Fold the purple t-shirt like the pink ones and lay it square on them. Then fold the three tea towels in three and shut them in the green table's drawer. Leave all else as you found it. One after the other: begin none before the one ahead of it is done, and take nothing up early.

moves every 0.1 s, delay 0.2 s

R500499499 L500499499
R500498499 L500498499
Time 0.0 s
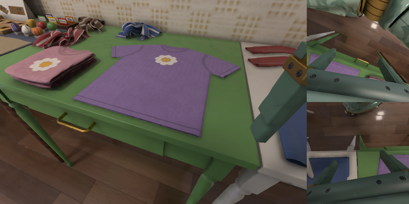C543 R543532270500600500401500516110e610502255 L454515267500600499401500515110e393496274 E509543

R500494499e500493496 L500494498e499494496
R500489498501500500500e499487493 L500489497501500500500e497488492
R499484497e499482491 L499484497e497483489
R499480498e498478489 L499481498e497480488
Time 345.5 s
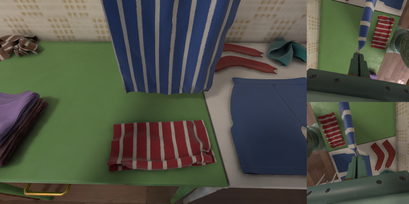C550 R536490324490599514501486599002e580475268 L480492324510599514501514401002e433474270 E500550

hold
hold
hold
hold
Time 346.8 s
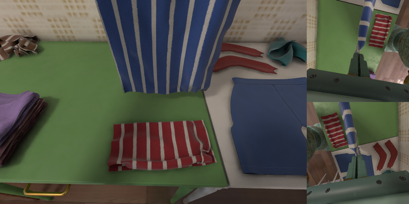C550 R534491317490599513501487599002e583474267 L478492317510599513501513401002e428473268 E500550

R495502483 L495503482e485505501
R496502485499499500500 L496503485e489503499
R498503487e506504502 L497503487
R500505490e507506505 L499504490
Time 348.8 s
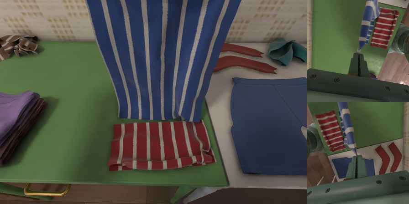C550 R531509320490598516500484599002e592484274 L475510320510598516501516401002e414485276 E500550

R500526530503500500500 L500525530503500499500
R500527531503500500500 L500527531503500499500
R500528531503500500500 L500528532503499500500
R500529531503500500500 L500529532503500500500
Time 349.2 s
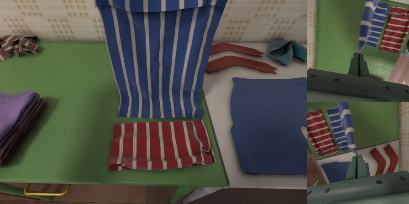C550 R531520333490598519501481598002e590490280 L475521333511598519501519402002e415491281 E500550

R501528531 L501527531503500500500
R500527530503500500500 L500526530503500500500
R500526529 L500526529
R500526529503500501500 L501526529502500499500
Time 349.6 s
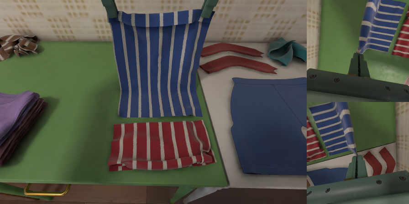C550 R531533347490597522501478598002e588498286 L475534347510597522501522403002e417498288 E500550

R500526529 L500526530503499499500
R500525528502500500500 L500525529503499500500
R500525528503500500500 L500525528503500500500
R500526528503500500500 L501525528
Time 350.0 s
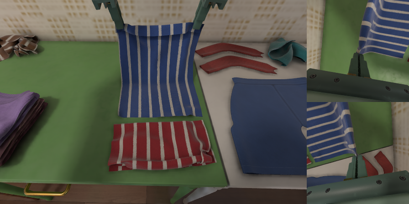C550 R531545360489596524501476597002e584506292 L475546360510596525502525403002e421506293 E500550

R500524526 L501524527502500500500
R500514516 L500514516
L500503504
hold
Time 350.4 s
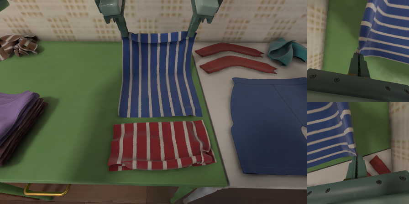C550 R531556372489596526501474596002e577513296 L475558371510596527501527404002e429514297 E500550

R500498499501500500500
R500500500
hold
hold
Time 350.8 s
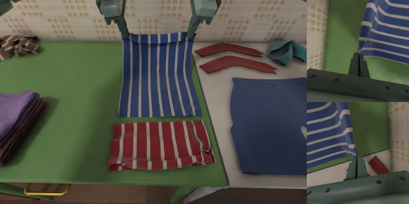C550 R531556372490596527501472596002e576514297 L475558372510596527501527404002e430515298 E500550

hold
hold
R500507503 L500507502
R500514506 L500514504
R499517506 L500517503
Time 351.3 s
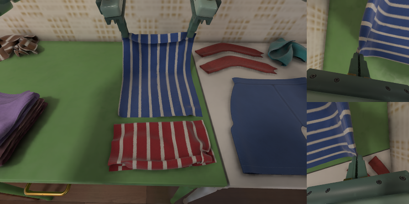C550 R531556372490596527501473596002e576514297 L475558372510596527501527404002e430515297 E500550

R499516502 L500515501
R500513496 L500513496
R501513491 L500513491
R500513485 L500513484
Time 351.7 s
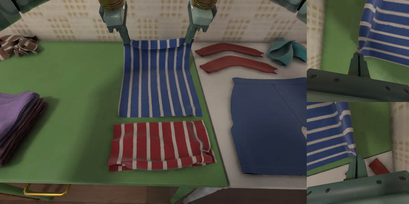C550 R531562374490596527501473596002e575518298 L475564373510596527501527404002e429518298 E500550

R500513481 L500513480
R501513479 L499512478
R501513479 L500513478
R500514479 L500514479500499500500
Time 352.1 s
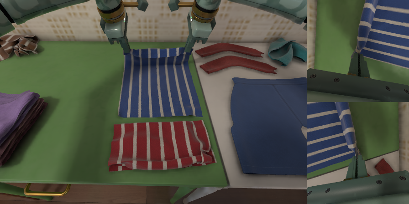C550 R531569369490595528501472596002e582520297 L475571367510596528501528404002e422521298 E500550

R500515480 L500515480
R500515480 L500515480
R500515481 L500515481
R501514483 L500514483
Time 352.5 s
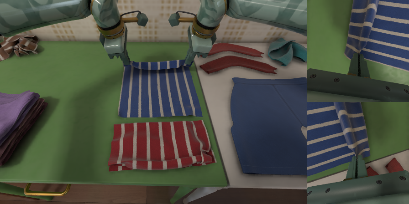C550 R531576360489596528501472596002e590523295 L475577358510595528502528404002e415523296 E500550

R501512485 L500513485
R500510488 L500510488
R500508490 L500508490
R500506492 L499506492
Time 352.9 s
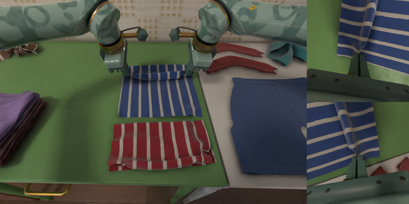C550 R531582354489596528501472596002e595526293 L476583352510596528502528404002e411526295 E500550

R500505494 L500505494
R500502497 L500503497
hold
hold
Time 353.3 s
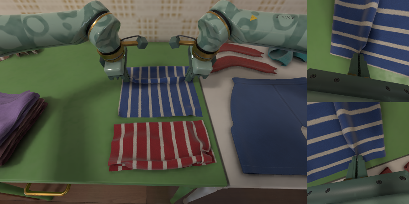C550 R531586349489596527501473596002e597527293 L476587347511596528502527404002e409528294 E500550

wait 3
R499500500 L500499500
hold
R500500500
hold
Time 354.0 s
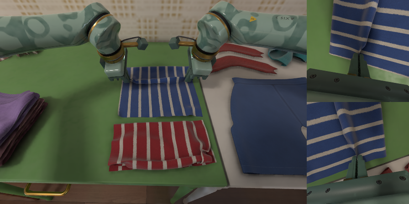C550 R531586349489596527501473596002e596527293 L476587347510596527502527404002e409528294 E500550

hold
R500499499500500500510 L500499499500500500510
R500499498500500500514 L500499499500500500514
R500499498499500500500 L500499498499500500500
R500498498499500500505 L500498498499500500505
R500495498498500500500 L500495499498500500500
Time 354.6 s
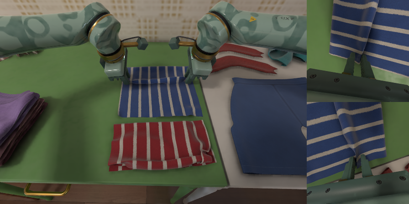C550 R531586349489596527501473596016e596527293 L476587347510596527502527404016e409528294 E500550

R500491498498500500505 L501492498498500500505
R500489499498500500500 L501489498498500500500
R500488501497500500506 L500487500497501500506
R499487509494500500500 L500487509495501500500
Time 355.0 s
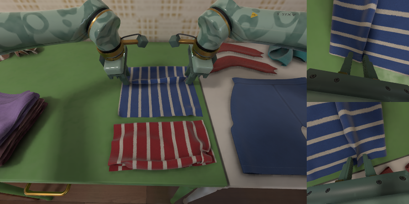C550 R531584349489596525501475597026e596526293 L476586347510596525502525403026e409527294 E500550

R499488519492500500504 L500488519492500500504
R499490526490499500500 L501490527490500500500
R499493529490499500500 L502493530489501500500
R498500526491500500500 L501500527490501500500
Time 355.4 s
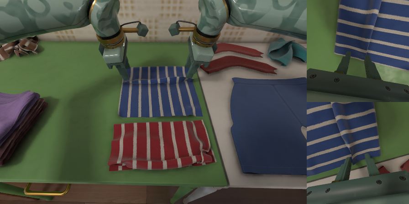C550 R531579353489598516501484599036e590523295 L476580351511598517501517401036e414524296 E500550

R498507521492500500500 L501506522492500500500
R499511516493500500500 L501512517494500500500
R500512511495500500500 L501514512495500500500
R500512506497500499500 L500513507497500500500
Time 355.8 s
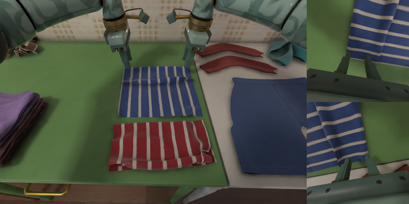C550 R530578363489599503500497600036e572524300 L476580362511599502501502400036e433525300 E500550

R500510502 L500510503499500500500
R500509500500500500500 L499508501
R501508500500500500500 L500509500500500501500
R500508501 L500508500
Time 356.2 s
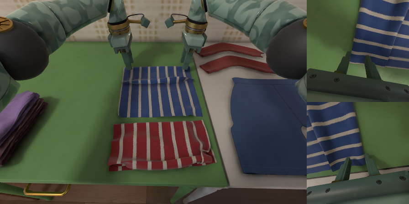C550 R530584367490599495500505600036e560529301 L476586366511599495500495400036e445530301 E500550

R500507500 L500507500500500500500
R500503499500500500500
hold
hold
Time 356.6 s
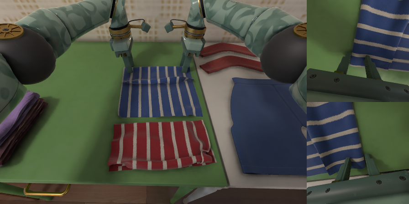C550 R530588368490599495500505600036e559531301 L476589367510599495500495400036e446532301 E500550

hold
R500500500500500500496 L500500499500500500495
R500500500500500500490 L500500499500500500490
hold
hold
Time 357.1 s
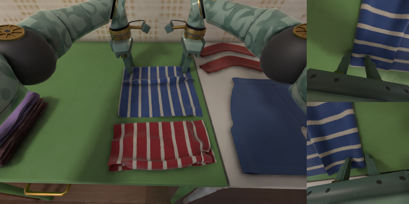C550 R530588368489599495500505600035e559532302 L476590367510599495500495400034e446532301 E500550

R500500499500500500497
R500500499500500500490
hold
R500501500500500500509
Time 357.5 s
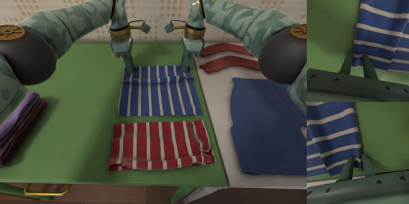C550 R530588368490599495500505600024e558532302 L476590367511599495500495400026e446532301 E500550

hold
hold
hold
hold
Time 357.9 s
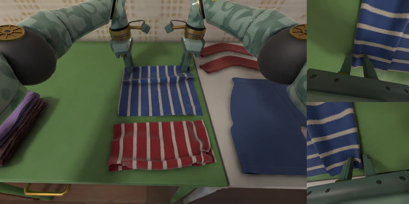C550 R530588368490599495500505600026e558532302 L476590367510599495500495400026e446532301 E500550

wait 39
R500500499500500500494 L500500500500500500493
hold
R500500500
hold
hold
